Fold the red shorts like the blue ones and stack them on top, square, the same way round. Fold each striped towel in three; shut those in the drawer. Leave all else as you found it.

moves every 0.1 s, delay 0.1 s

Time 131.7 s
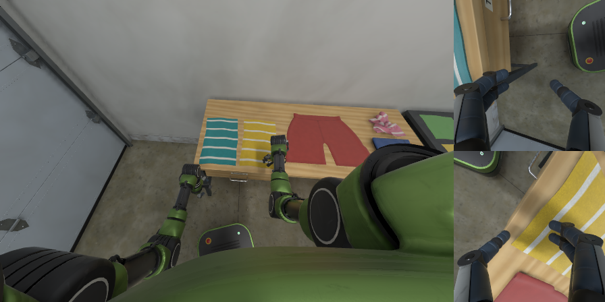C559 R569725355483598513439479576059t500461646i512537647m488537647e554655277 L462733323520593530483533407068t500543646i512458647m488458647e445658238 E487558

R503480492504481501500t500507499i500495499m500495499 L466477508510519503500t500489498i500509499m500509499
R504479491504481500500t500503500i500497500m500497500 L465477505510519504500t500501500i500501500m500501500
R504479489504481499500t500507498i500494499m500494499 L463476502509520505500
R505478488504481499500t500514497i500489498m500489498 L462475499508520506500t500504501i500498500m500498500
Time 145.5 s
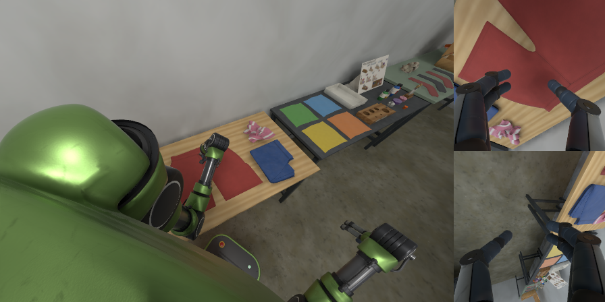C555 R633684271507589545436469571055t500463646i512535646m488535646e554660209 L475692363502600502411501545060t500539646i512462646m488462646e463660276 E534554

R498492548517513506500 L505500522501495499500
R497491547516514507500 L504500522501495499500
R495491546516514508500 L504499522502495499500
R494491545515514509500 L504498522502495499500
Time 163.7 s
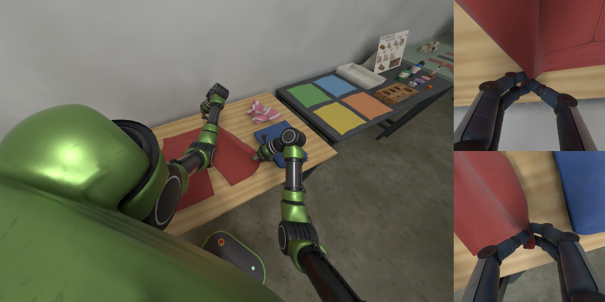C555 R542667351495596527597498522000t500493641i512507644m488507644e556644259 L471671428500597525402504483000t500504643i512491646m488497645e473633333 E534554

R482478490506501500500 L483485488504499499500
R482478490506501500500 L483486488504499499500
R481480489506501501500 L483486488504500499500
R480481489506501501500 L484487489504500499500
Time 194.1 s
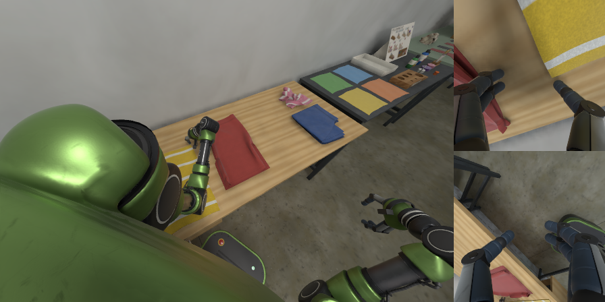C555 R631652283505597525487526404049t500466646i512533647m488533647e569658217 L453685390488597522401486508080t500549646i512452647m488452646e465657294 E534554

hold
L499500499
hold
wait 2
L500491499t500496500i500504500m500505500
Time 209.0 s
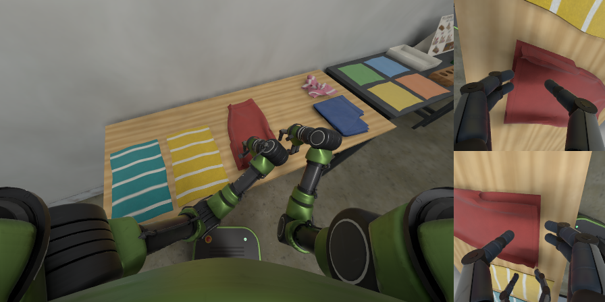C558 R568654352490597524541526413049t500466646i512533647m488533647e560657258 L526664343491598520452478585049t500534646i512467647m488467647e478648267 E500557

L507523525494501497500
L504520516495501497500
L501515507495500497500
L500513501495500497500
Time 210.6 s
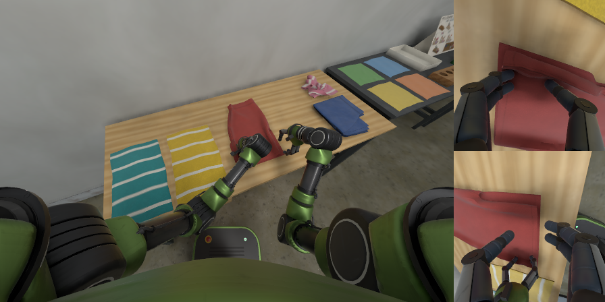C558 R568654352489597524542526413049t500466646i512533647m488533647e560657258 L520679348498600505452495588049t500534646i512467647m488467647e473650270 E500557

L482500492
L482500492
L482500492
L482499492
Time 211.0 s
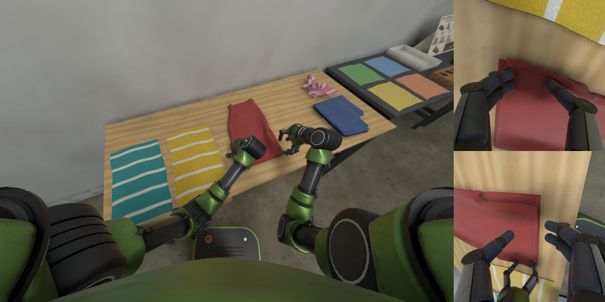C558 R569654352490597524542526413049t500466646i512533647m488533647e560657258 L515679346498600505452495588049t500534646i512467647m488467647e469652267 E500557

L482500492
L482500492
L482500492
L482500492
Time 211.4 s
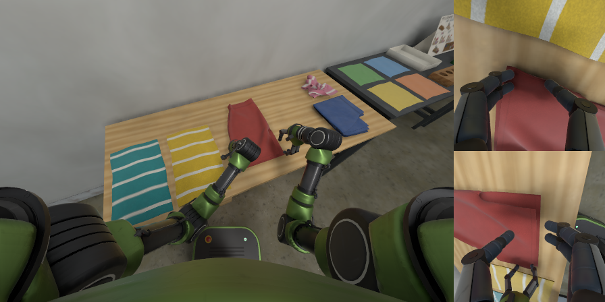C558 R569654352490597524542526413049t500466646i512533647m488533647e560657258 L509679343498600505452495588050t500534646i512467647m488467647e465654264 E500557

L485500493
L490499495
L495499497
hold
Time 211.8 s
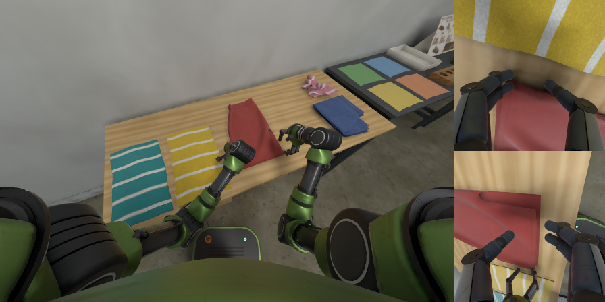C558 R569654352490597524542526413049t500466646i512533647m488533647e560657258 L504679341498600505452494588050t500534646i512467647m488467647e462655261 E500557

hold
hold
R494508501497500498500 L499495498
R490518503494500497500 L499490497
R486525504492500496500 L499486497
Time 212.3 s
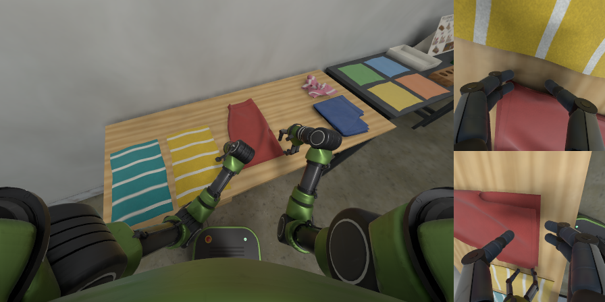C558 R568655352490597523542525413049t500466646i512533647m488533647e560657258 L504679341498600505452495588050t500534646i512467647m488467647e462655261 E500557

R485528505491500496500 L499485497
R485528505491500496500 L499484496
R485528504492500496500 L500485495
R487527502494500497500 L510489493500501500500
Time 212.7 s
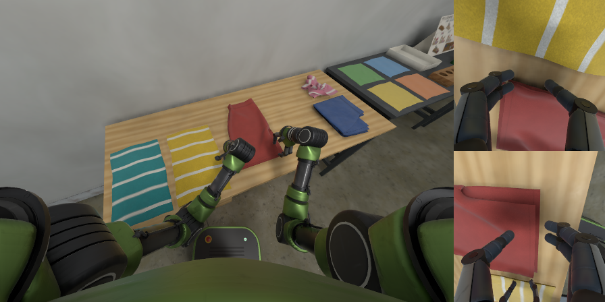C558 R564664354494599513543514411049t500466646i512533647m488533647e559657259 L504674340498600505452494588050t500534646i512467647m488467647e462655261 E500557

R490526499 L522493491501502501500
R492525497 L531497490502503501500
R493523496 L533498489503503501500
R495518497 L524499492502502501500
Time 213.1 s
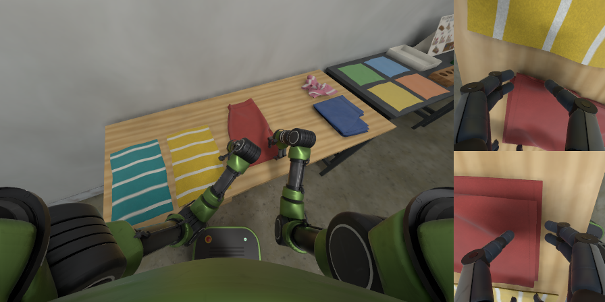C558 R561673354497600508543508410049t500466646i512533647m488533647e558658258 L509671338497600506454493588050t500534646i512467647m488467647e466654262 E500557

R497514498
R498511499
R499508500
R499505499 L499500499
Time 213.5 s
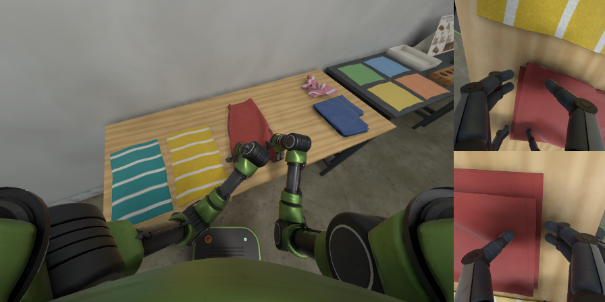C558 R559679354497600508543508410049t500466646i512533647m488533647e557658255 L515671336496600508455491589050t500534646i512467647m488467647e468653262 E500557

hold
hold
hold
hold
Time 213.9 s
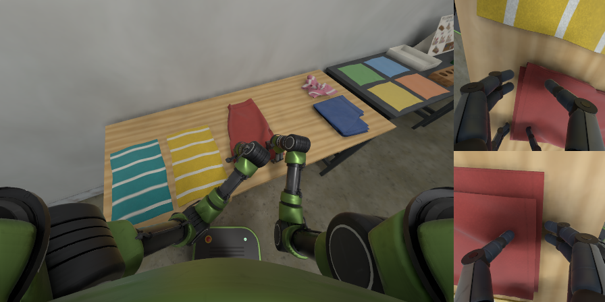C558 R559680354497600508543508410049t500466646i512533647m488533646e557658254 L515671336496600508455491589050t500534646i512467647m488467647e468653262 E500557

hold
R500500500
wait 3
R503500501i500501500 L502500500
R506500502 L504502501
R509500503 L506503502
R510500504 L506503502
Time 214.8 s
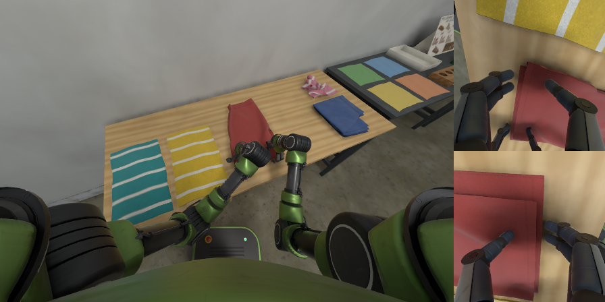C558 R561680354497600508543508410049t500466646i512533647m488533646e557658255 L516672336496600508455491589050t500534646i512467647m488467647e468653263 E500557

R510500504 L506503502
R510500504 L506503502
R510500503 L507503502
R509500503m500501501 L506503502
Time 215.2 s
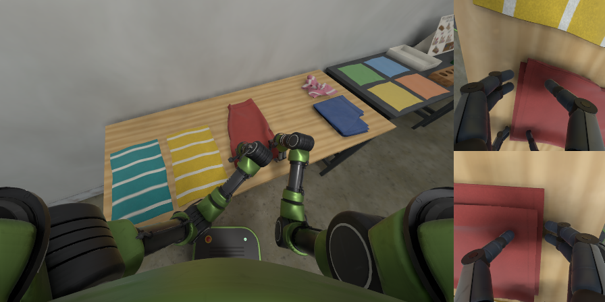C558 R564680356497600508543508410049t500466646i512533646m488533646e558658257 L518673337496600508455491589050t500534646i512467647m488467647e470653263 E500557

R507500502 L505502501
hold
hold
Rt500499500m500502500
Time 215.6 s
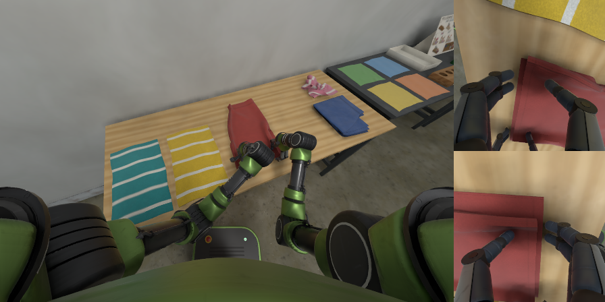C558 R566680357497600508543508410049t500466646i512533647m488532647e558658258 L520674338496600508455491589050t500534646i512467647m488467647e471652264 E500557

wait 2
Ri500499500 L499503500
R499501500500500499500 L498506500499500499500
R499501500499500499500 L498509500
L498509500
R499501500499500500500 L498509500499500499500
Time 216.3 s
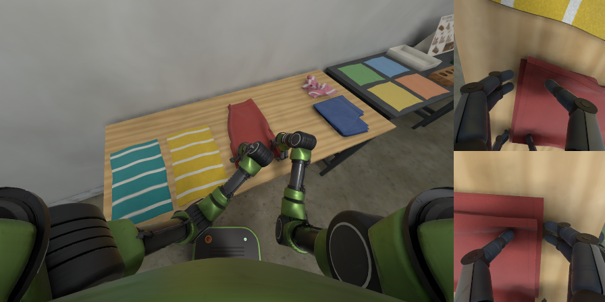C558 R566680357497600507543508410050t500466646i512533647m488533646e558657258 L520676338497600507455492589050t500534646i512467647m488467647e470652264 E500557

R499501500499500500500 L498509500498500499500
R499502500499500499500 L498509500
R498502500499500499500 L498509500
Rt500501500 L499507500
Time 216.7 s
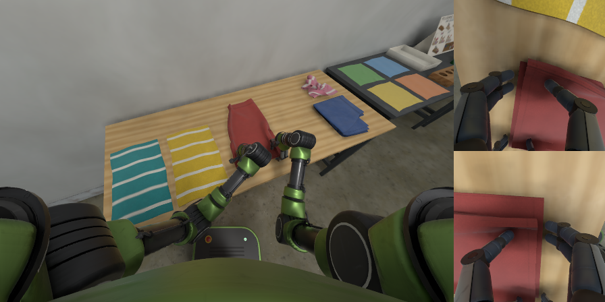C558 R566680357498600506543506410050t500466646i512533647m488533646e559657259 L519679338498600505455494589050t500534646i512467647m488467647e469653264 E500557

Rm500501501
hold
hold
R498502502t500505500i500495500m500495500 L498501501t500495500i500505500m500505500
R497502503 L498501503
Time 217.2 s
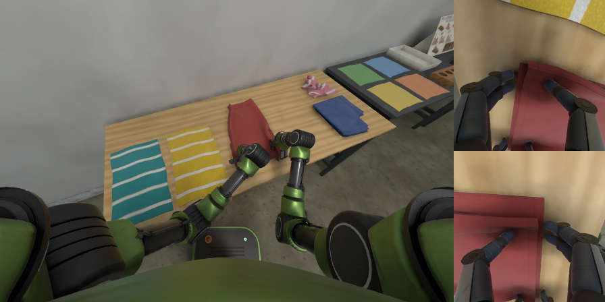C558 R566680358498600505543505410050t500467645i512533647m488534647e559657260 L519680339498600505455495589049t500534646i512467647m488467647e469653264 E500557

Rt500505500i500495500 L497501503t500495500m500505500
R498502502m500495500 Lt500495499i500503499m500503499
Rm500495500 Lt500487497i500510498m500510498
Rt500508498i500494499m500494499 Lt500480493i500515496m500515496
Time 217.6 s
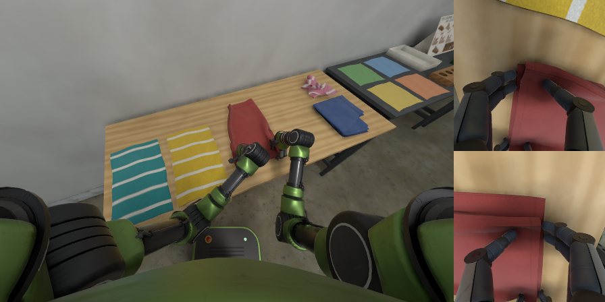C558 R566680358498600505543505410041t500471645i512528647m488531647e559657261 L519681340498600505455494589040t500529645i512472646m488472647e469653264 E500557

Rt500516495i500488497m500488497 L500500499t500485495i500512497m500512497
Rt500517495i500487497m500488497 Lt500493499i500506499m500507499
Rt500511497 Lt500500502i500502501
R499500500t500513495i500487496m500488497 L499499501t500497501i500504501m500504500
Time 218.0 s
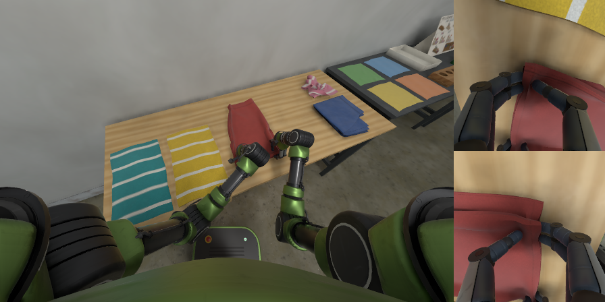C558 R566681358498600505543505410020t500483642i512519645m488521644e559657260 L519681339498600505455495589012t500513640i512484643m488484644e469653264 E500557

R498500502t500511497i500489497m500489498 L498499503t500497500
R497500503t500508498i500492498m500492499 L497500503t500499500i500502500m500502500
Rt500502501i500497500m500497500 Lt500502502i500500501m500501501
Rt500499502i500499501m500500501 Lt500503502i500498501m500499501
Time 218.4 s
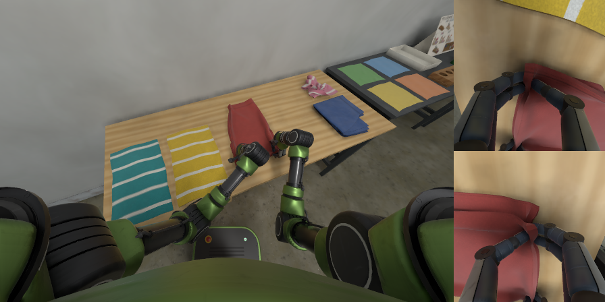C558 R565681359498600505543505410002t500492640i512510643m488513643e559657261 L518681340498600505455495589008t500511642i512487644m488486644e469653264 E500557

Rt500497503i500501502m500502501 Lt500504502m500499501
Rt500496503i500502502 Li500499501
Rt500496502m500502501 Lt500503502i500499501m500499501
Rt500496502 Lt500503502i500499501
hold
Rt500496502i500501500m500501501
Rt500496502i500501501
Rt500495502m500501501
hold
R499501500t500499501i500498499m500498500 L499501501t500499499i500503499m500503499
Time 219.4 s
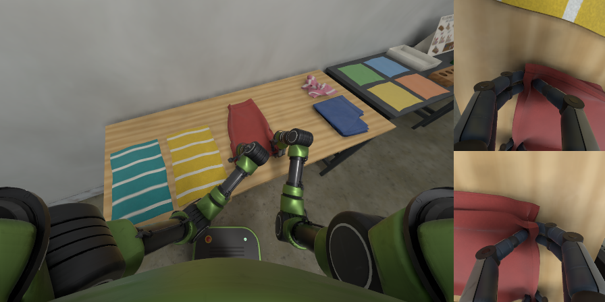C558 R565681360498600505543506410010t500489643i512514646m488516646e559657262 L518681341498600505455494589013t500514644i512484646m488484646e469653264 E500557

R498501502t500503499i500495498m500495498 L498501503t500494498i500506498m500506498
R498501503t500506498i500493497m500493498 Lt500490496i500509497m500510497
R498501502i500494498 L498500502
Ri500496499m500496499 Li500506498
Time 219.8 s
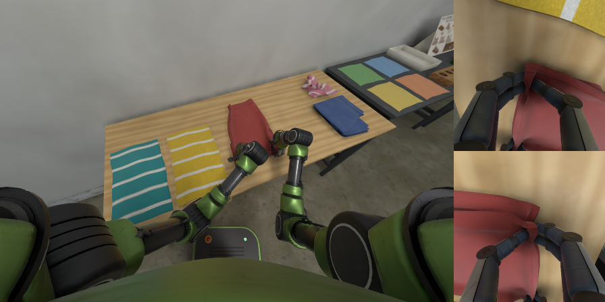C558 R565681360498600505543505410004t500491642i512511645m488513645e559657262 L518681341498600505455495589002t500508642i512489645m488489645e469653265 E500557

Rt500502500m500497499 Lt500498500i500504499m500504499
Rt500501501i500497500m500498500 Lt500500501i500502500m500503500
Rt500500501i500498500m500499500 Lt500501501i500501500m500502500
Rt500499501i500499500 Lt500502501i500499500m500501500
Rt500503499i500495498m500496498 Lt500498500i500503500m500504499
R499501500t500510495i500489495m500490496 L499501500t500490496i500509497m500510496
Rt500517491i500484493m500485494 L499501501t500484491i500515493m500515493
Rm500485494 Lt500483491i500515493m500516493
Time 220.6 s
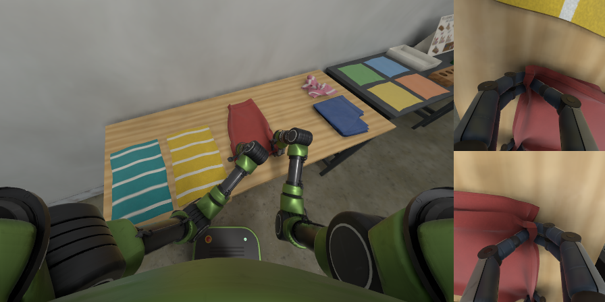C558 R565681361498600505543506410002t500492643i512510645m488513645e559657262 L518681341498600505455495589001t500508643i512490645m488490646e469653265 E500557

R499501500
Lt500486493
hold
Ri500486494
hold
R499500499 L499498499
R499491500 L499490500
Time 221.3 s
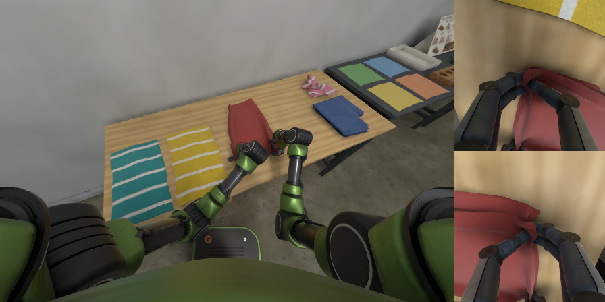C558 R565681361498600505543506410000t500495641i512509645m488511645e559657263 L518681342498600505455495589000t500505641i512492645m488492645e469653265 E500557

R499481502501500501500 L499480501501500501500
R499472504502500501500 L499472503
R498468505502500501500i500486494 L498469504502500501500
R496468506502500501500 L497469506502500501500
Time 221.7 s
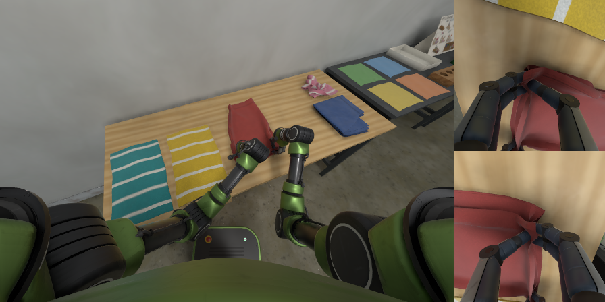C558 R564676361498600506543506410000t500495641i512508645m488510645e559656264 L518676342497600506455494589000t500505641i512492645m488492645e470652266 E500557

R495469508502500501500 L496469509503500501500
R494470511502500501500 L495471511
R493471512502500501500 L494472513502500501500
R492472515502500501500 L493473515502500501500
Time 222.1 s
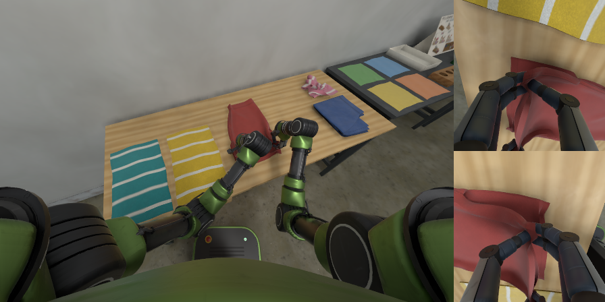C558 R563666364497600508543509410000t500495641i512508645m488509645e560655269 L517666345496600508455491589000t500505641i512492645m488492645e473650269 E500557

R491473516502500501500 L492473517502500501500
R490474519502500501500 L492474519502500501500
R490476519503500501500 L491477519502500501500
R492483514 L493484514
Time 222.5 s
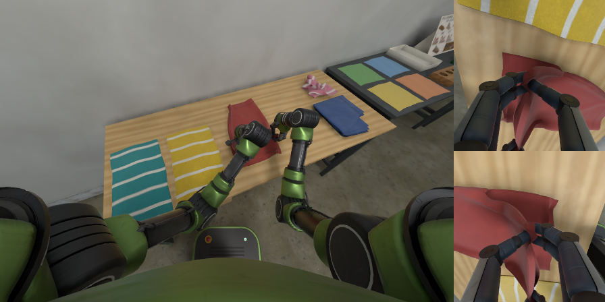C558 R561657370495599511543512410000t500495641i512508645m488509645e560652277 L514657351495599510456489589000t500505641i512492645m488492645e475647274 E500557

hold
L498496502501500500500
hold
hold
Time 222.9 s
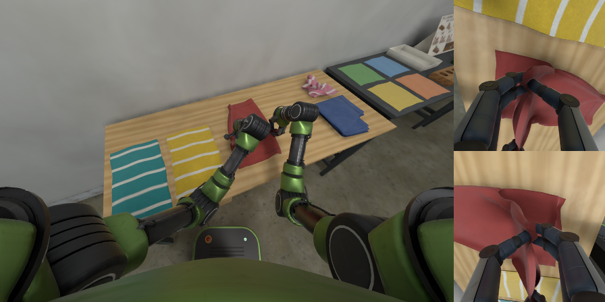C558 R559653373495599512542513410000t500495641i512508645m488509645e560650280 L513654354494599511456487589000t500505641i512492645m488492645e476646276 E500557

hold
R497493507 L497494507
R494487516 L494488516
R491483524501500500500 L492483524
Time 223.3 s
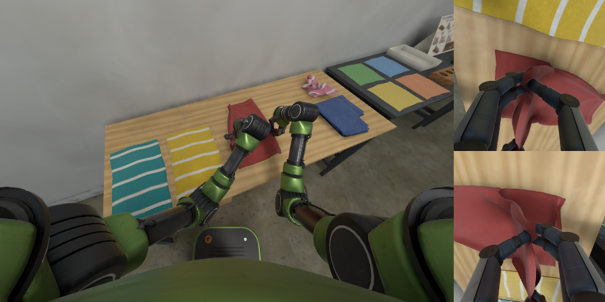C558 R559653374495599512542514410000t500495641i512508645m488509645e560650281 L513653355494599512456487589000t500505641i512492645m488492645e476646277 E500557

R490483527 L491483528
R490484529 L490485529500500499500
R490485529 L490486529
R489487530 L489488530499500499500
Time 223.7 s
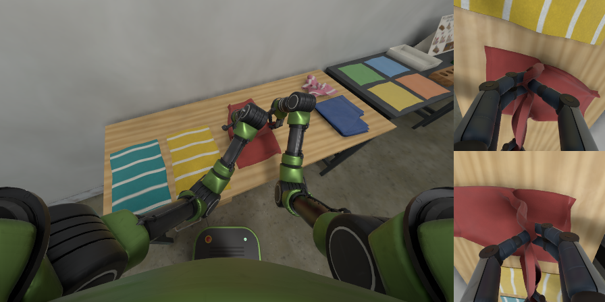C558 R556648382495599513543514411000t500495641i512508645m488509645e559645289 L510648363495599511456487589000t500505641i512492645m488492645e477642283 E500557

R488489531 L489490530
R488491532 L488492531499500499500
R488493532 L488494532
R488496532 L488496532499500499500
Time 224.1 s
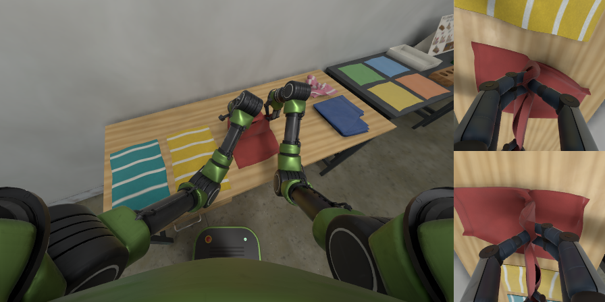C558 R552645393495599513543514411000t500495641i512508645m488509645e558640298 L507645374495599510456489589000t500505641i512492645m488492645e478637291 E500557

R488498531 L488498532
R489500531 L488501531499500499500
R489502531 L488502531
R489504531 L489504530499500499500
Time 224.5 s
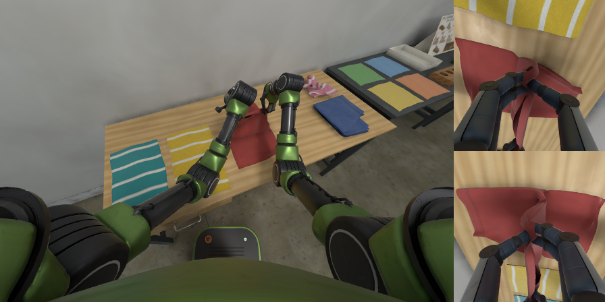C558 R549644403495599513542514411000t500495641i512508645m488509645e557633305 L503644384496600509455491589000t500505641i512492645m488492645e477632297 E500557

R489506530 L489506530
R489508529 L490508529
R490510529 L490510529499500499500
R491512528502500500500 L491512527
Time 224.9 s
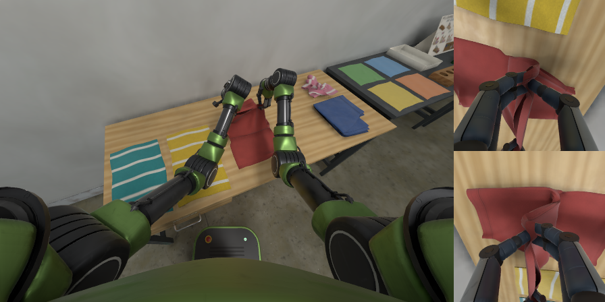C558 R545646414495599512543514411000t500495641i512508645m488509645e555627311 L500647395497600507455492589000t500505641i512492645m488492645e475627303 E500557

R491514526503500501500 L490514526
R491516524504500501500 L490516524501500500500
R490516522505500502500 L490517522
R491518520505500502500 L490518520
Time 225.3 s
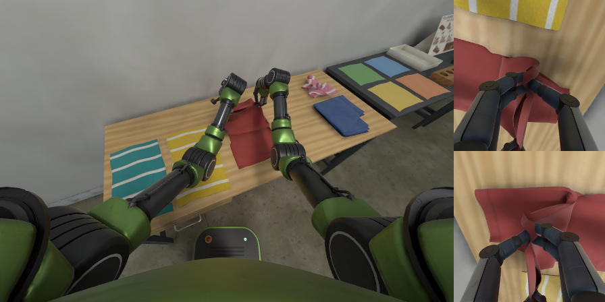C558 R542651423494599514542516411000t500495641i512508645m488509645e554621315 L497651404497600506455493589000t500505641i512492645m488492645e474622308 E500557

R491519518506500502500 L491520519
R492522516506500502500 L492521517502500500500
R493523514506500502500 L492523515
R494524513506500502500 L493523513
